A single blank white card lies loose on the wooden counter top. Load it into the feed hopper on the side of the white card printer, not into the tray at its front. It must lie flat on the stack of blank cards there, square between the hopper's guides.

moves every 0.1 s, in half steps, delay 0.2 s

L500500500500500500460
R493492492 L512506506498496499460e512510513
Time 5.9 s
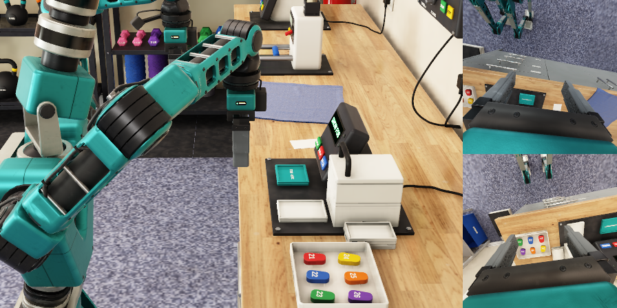C526 R505639536500600500500500600094e466597475 L470636627500600500500500600094e403598650

R480480478 L532516516496488496460e525522526
R467468463 L554526527490480493460e531522527
R455456451 L572534534488472489460
R448450443 L581540539488468489460
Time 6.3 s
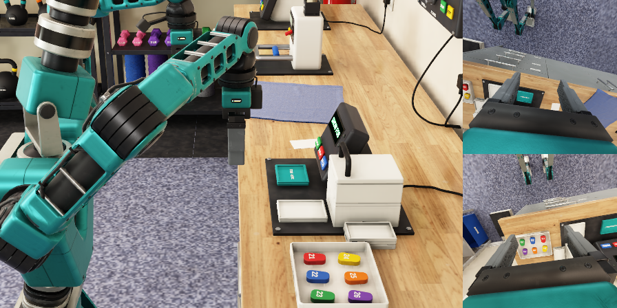C526 R502636533500600500500500600094e465596473 L475638629502600498494503600072e405600653

R447448442 L583542540486468488460
R456454449 L585540541487468487460
R465466462e469492473 L586540543487468487460
R480482478 L586540543487468487500
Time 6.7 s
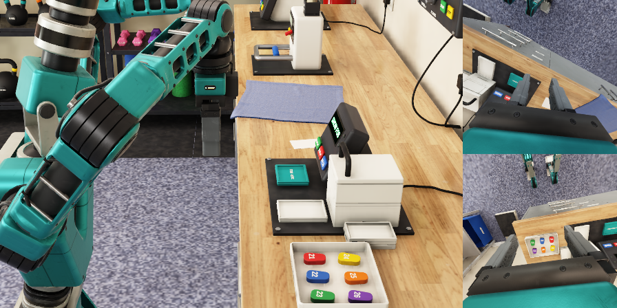C526 R491625521501600500500500600094e456593461 L493647638512599488472515595036e414604657

R493492492 L586540543487468487500
L588540542487468487500
L587540542487468487500e549514500
L586538543487468487500e550514498
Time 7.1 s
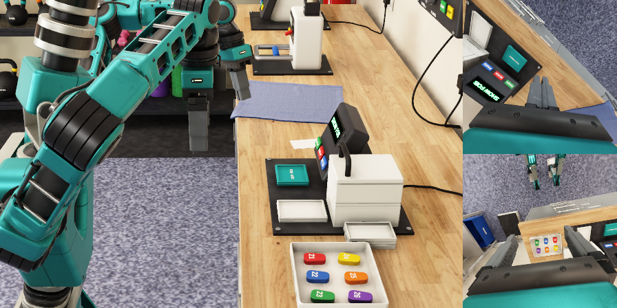C526 R487622517500600500500500600094e452592457 L512656647524595483451527583000e424607659

L586536543487468487500e555520498
L586538543487468487500e555526498
L584540542487468487500
L579542540487468487500e550540503
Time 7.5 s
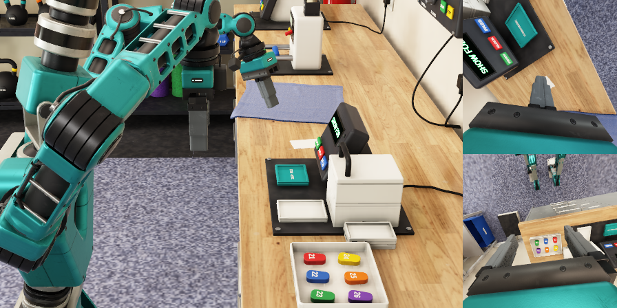C526 R487622517500600500500500600094e452592457 L531664657537591481436540566000e436611659

L573544537487468487500e544544502
L563546534487468487500e537544503
L555548528487468487500e527542505
L548552524487468487500
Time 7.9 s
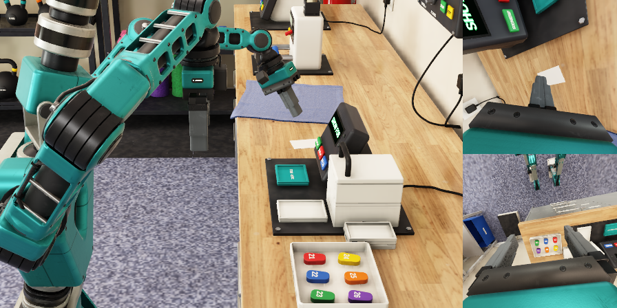C526 R487622517500600500500500600094e452592457 L547674666550585482427552544000e447620659

L543556522487468487500
L536550518488472487500
L527536514492478489500
L516522508495488493500
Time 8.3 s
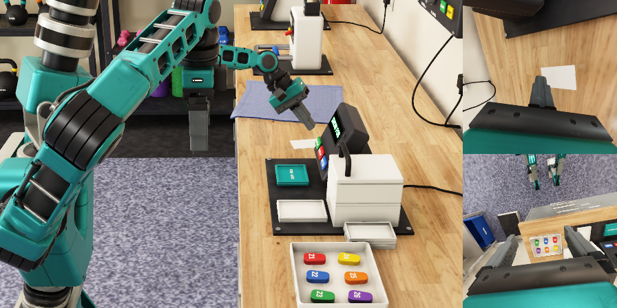C526 R487622517500600500500500600094e452592457 L557686671561578487424562520000e454628659

hold
L502500501500498500500
hold
hold
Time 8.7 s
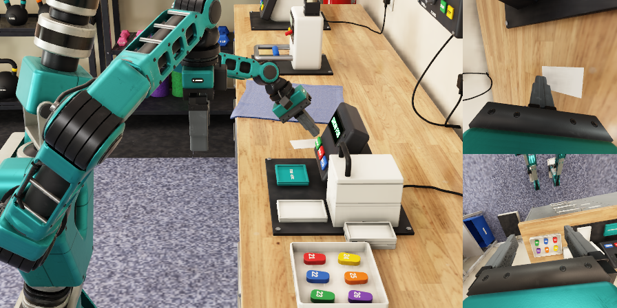C526 R487622517500600500500500600094e452592457 L560690673565575489426566512000e455632659

L500504500
L503516499500502500500
L505530498
L504532500
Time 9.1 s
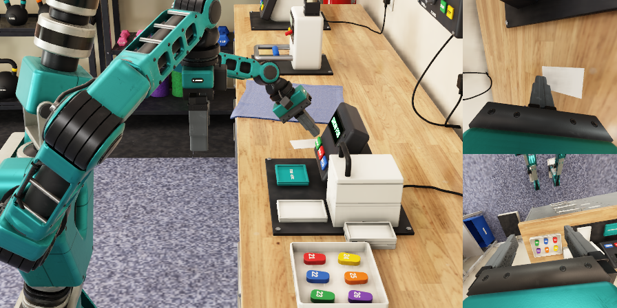C526 R487622517500600500500500600094e452592457 L560691673565576490425565512000e456631659

L498524499
L481512497501504498500
L459510493500506500500
L437510488499508502500
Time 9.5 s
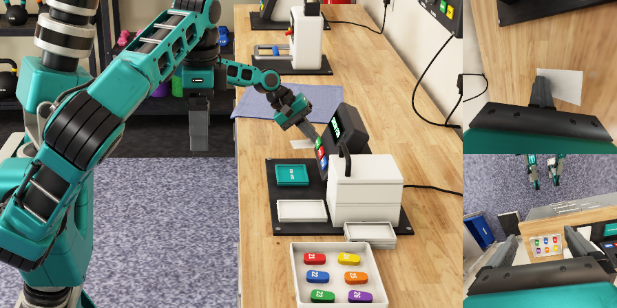C526 R487622517500600500500500600094e452592457 L561696673565575489426566513000e457634659

L419510484501512503500
L408510483500514504500
L408510483498514504500
L429512484498510504500
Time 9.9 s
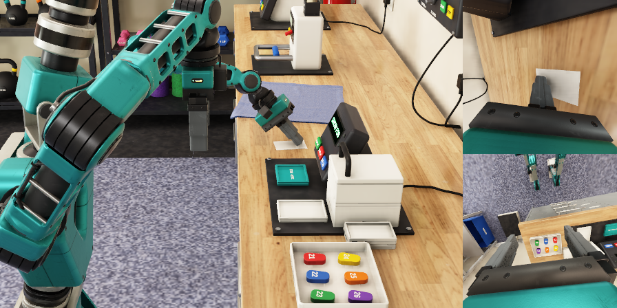C526 R487622516500600500500500600094e452592457 L546696670565575485428567518000e444632666

L453512487500506504500e453532517
L464512491500506504500e461542514
L462512490500508504500e454576515
L462512490500506504500e457638510
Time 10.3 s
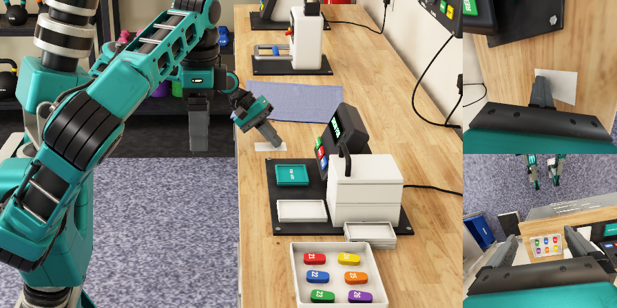C526 R487622516500600500500500600094e452592457 L533696667564574481429567522000e427638672

L465512489500504504500e468644497
L462512492501504503500e474600489
L469512495
L485512499
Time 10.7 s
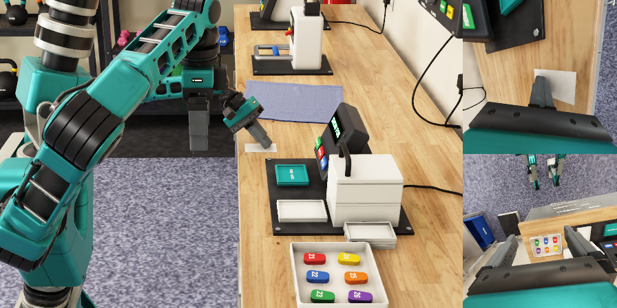C526 R487622517500600500500500600094e452592457 L526696665563575478430567525000e419662673

hold
hold
L479510496
L460510495498498504500
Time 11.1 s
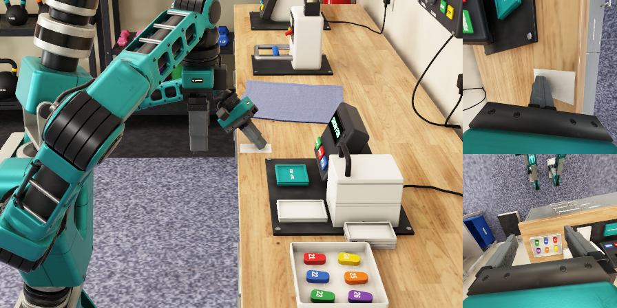C526 R487622516500600500500500600094e452592457 L523696665563575478430567526000e416669672

L454512494
L460508495500498504500
L474484498
L488460501500498500526
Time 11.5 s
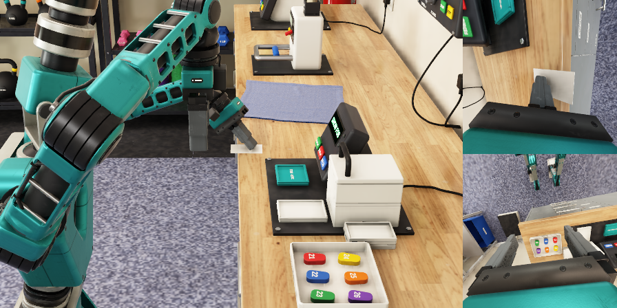C526 R487622516500600500500500600094e452592457 L516696664563574478430567525000e412677670

L487444500500496491500
L473448500497494483500
L463468502494490472500
L457484501492488467500
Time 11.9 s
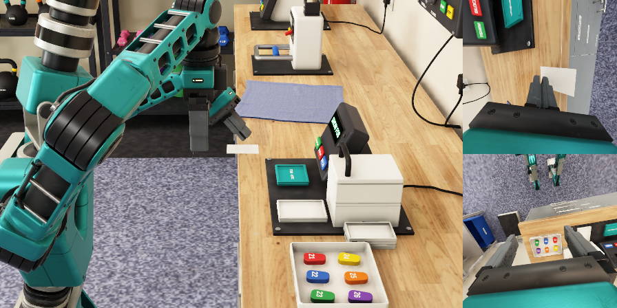C526 R487622517500600500500500600094e452592457 L511687664567572480432570523009e410679669

L453490501495488466500
L452492502495488466500
L454496502493488465500
L461502503493488465500
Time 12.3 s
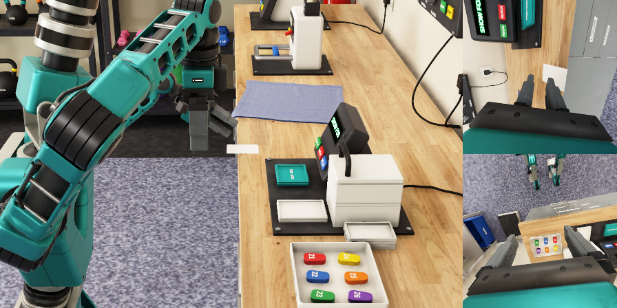C526 R487622517500600500500500600094e452592457 L501683664584552484450585514026e400697658

L474520503493488465500
L487538500494488463500
L496550498494486463500
L501554498494488468500
